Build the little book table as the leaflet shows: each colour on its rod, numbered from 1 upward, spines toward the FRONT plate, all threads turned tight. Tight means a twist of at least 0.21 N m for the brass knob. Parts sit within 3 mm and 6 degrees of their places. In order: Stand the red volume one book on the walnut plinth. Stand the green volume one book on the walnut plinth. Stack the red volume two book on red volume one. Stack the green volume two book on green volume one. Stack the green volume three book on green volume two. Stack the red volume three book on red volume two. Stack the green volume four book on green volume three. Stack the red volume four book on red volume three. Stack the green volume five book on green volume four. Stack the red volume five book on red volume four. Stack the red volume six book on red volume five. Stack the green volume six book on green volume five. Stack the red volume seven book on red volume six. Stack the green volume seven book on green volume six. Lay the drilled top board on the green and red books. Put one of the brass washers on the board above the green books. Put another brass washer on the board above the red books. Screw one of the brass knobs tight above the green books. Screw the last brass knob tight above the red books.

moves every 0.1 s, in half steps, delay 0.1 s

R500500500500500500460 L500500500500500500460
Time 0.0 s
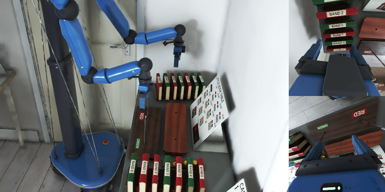C535 R504743586500600500521500598094e429710600 L557741697500600500479500402094e479699705

R499500494500496500460 L498498501501502497460
R500500482500490500460 L498498501503508496460
R499500462500482500500 L496498502505514493500
R500502442500472500500 L496496500509520487462
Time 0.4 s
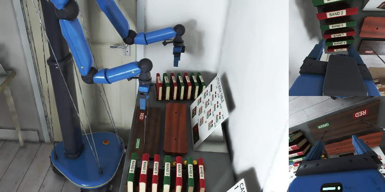C535 R504744580500600500510500599074e430710599 L557741698505600503471504404058e477700705

R499500427500466500467 L493494499512526483500
R499498418500464500500 L494494501512530483500
R499498413500462500500 L495494503511530481500
R498496411497462499500 L494494501511530481500
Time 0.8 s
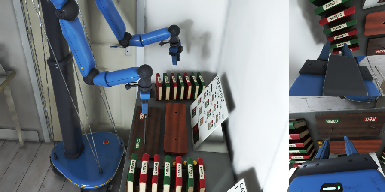C535 R504743561500600501482499598048e434708594 L555740698520598508452517414042e469704704

R498494407497462499500 L491492500513530482500
R497492405498462501500 L487490500513528482500
R496492402498462501500 L484490499511528481500
R494490398500462500500 L481488498511530481500
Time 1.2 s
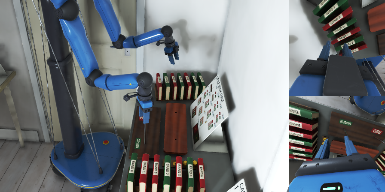C535 R503742539500600500454500589048e439705585 L552738698536593511437533429042e458708705

R493486396500462500500 L479486499512530483500
R493486396497462499500 L477486498512530483500
R490486395497462499500 L475484499511528481500
R488482394500462500500 L472484498513528480500
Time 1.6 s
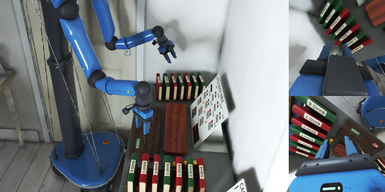C535 R501740519500600500433500574048e444699572 L548735697549587509430546446042e446711707

R488480394500462500500 L470482497513530482500
R488480394497460499500 L467482496512530483500
R487480397497462499500 L467480496511530481500
R485480402498464501500 L464480496511530481500
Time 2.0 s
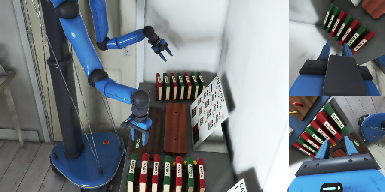C535 R497735492500600500412500548048e448688556 L540730696564577503427562470042e431713710

R488482421500470500500 L460478496511528481500
R491486446499480498500 L460478496511528481500
R495492471497490499500 L457478495512530483500
L455476495512530483500
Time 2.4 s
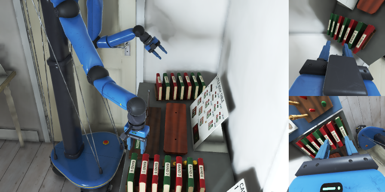C535 R496733482500600500407500536048e449679547 L530725695573568494432573493042e415711713

R500498500 L453476496511528481500
R501498502500500500500 L453476496511528481500
L462480495509522487500
R500500500 L475486495506514490500
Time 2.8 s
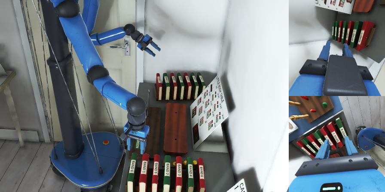C535 R496732482500600500407500536048e450679547 L522720694579560485441580509042e399707715

L487492497502508495500
hold
L500500500500500500500
hold
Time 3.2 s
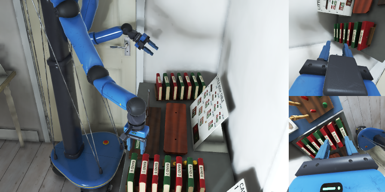C535 R496733482500600500407500536048e450679547 L520719694580558483443581512042e397706715

hold
B498498503
B491494510
L497500499 B483489519
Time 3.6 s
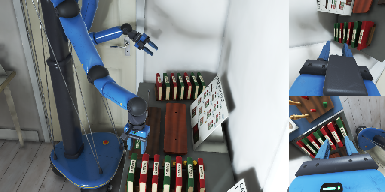C535 R497733483500600500406500535048e449679547 L519720695580558484443581511042e394705714

B476483528
B470478535
B465475540
B463474543
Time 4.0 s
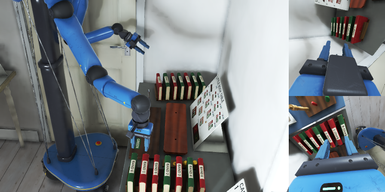C535 R500732487500600500403500525048e447679546 L499720700581558492442581505042e374705707

B464474544
B466475541
B470478536
B475482530
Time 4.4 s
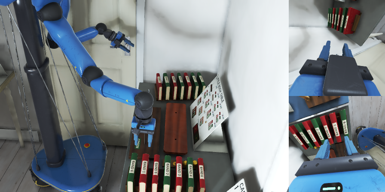C535 R504732493500600500401500512048e444679545 L476719704581558503442582498042e352705695

B482487522
B490493512
hold
hold
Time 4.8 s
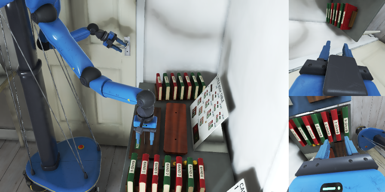C535 R505732495500600500400500508048e443679545 L468719705581558506442582495042e344705690

hold
hold
hold
hold
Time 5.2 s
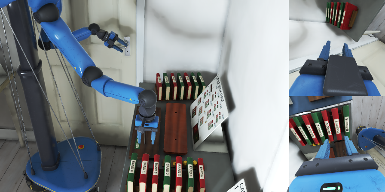C535 R506733495500600500400500508048e443679545 L469720705581558506442581495042e345705691

R497502499 L497500499
R501512502e500512500 L501512502e500512500
R504526503e500528500 L503528501e500528500
R503538501e500538500 L503540501e500538500
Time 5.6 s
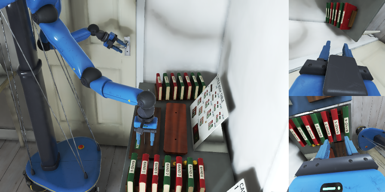C535 R505736495500600500400500508048e443682545 L469723705581558506442581495042e345708691

R500548500e500540500 L500548500e497540499
R497548499e500542500 L497546499e497540499
R497544499e500542500 L497542499e500540500
R499538498e500540500 L500540500e500540500
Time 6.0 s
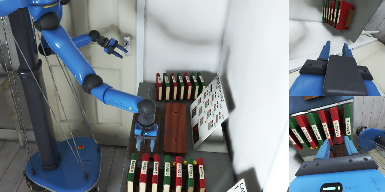C535 R505746495500600500400500508048e443691545 L469733705581558506442581495042e344717691

R500538500e500540500 L501538502e500540500
R501538502e500540500 L501540502e500540500
R501540502e500540500 L500540500e500540500
R500538500e500540500 L499538498e500540500
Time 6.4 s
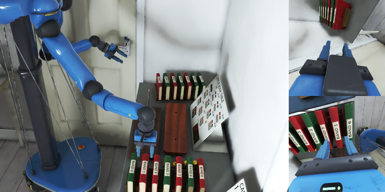C535 R505755495500600500400500508048e443700545 L469742705581558506442581495042e344726690

R499538498e500540500 L499538498e500540500
R500534500e500540500 L500534500e502540499
R500524500e500536500 L500524500e504540500
hold
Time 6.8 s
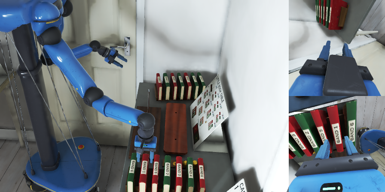C535 R505763495500600500400500508048e443709545 L469750705581558506442581495042e345735691

hold
hold
L498502501
hold
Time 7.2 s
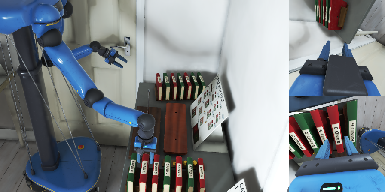C535 R505763495500600500400500508048e443709545 L469750705581558506442581495042e345736691

R500504500
R498516496
R496532496
R496548496
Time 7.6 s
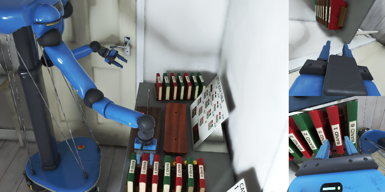C535 R505766495500600500400500508048e443709544 L469750705581558506442581495042e345736691

R496558496
R498550496
R499534498
R500516500
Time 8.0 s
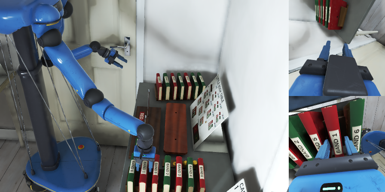C535 R505777494500600500400500508048e443709544 L469750705581558506442581495042e345736691

R500506500
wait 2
R500498500500500500460
R500500500500500500460
R500500500500500500460
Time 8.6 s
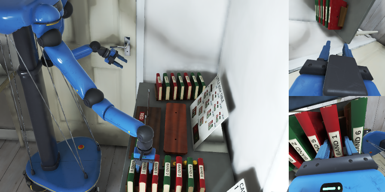C535 R505778494500600500400500508048e443708544 L469750705581558506442581495042e345736691

hold
hold
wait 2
R500500500500500500466
R500498500
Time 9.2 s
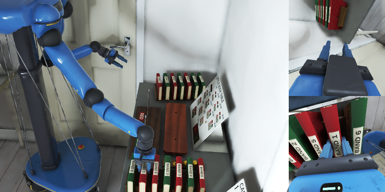C535 R505778494500600500400500508032e443708544 L469750705581558506442581495042e345736691

R500492500
R500480500
R500458500
R498436501498500496500
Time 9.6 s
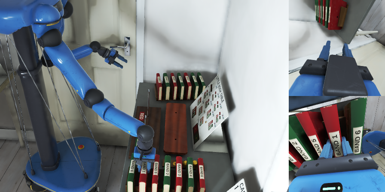C535 R505775494500600500400500508032e443709544 L469750705581558506442581495042e345736691

R494414501499500489500
R490404503500500482500
R487404504498500474500
R484410513498500470500
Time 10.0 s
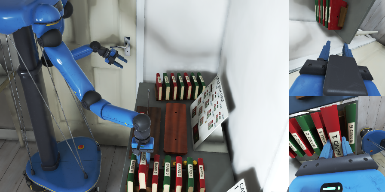C535 R503757494510599499401510508032e436716546 L469750705581558506442581495042e345736691

R489416532498500470500
R497424553496500470500
R504438576496500470500
R509450594499500471500
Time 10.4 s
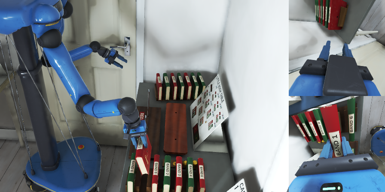C535 R502738505535593496407536508032e429724552 L469750705581558506442581495042e345736691

R509466603500498469500
R506478606499498467500
R505486609497500468500
R504490612497500468500
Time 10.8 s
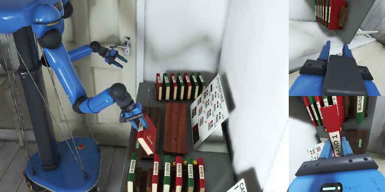C535 R503734526554584495416554507032e419735567 L469750705581558506442581495042e345736691

R504496610499498467500
R501498609499498467500
R501500609499500467500
R498502608499500467500
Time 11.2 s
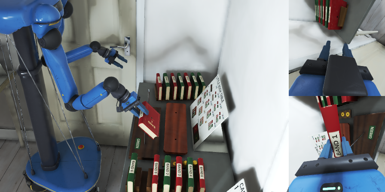C535 R504733550573568494432573505032e401742582 L469750705581558506442581495042e345736691

R498504608497498468500
R498504608498498470500
R495506607498498470500
R495508606499498467500
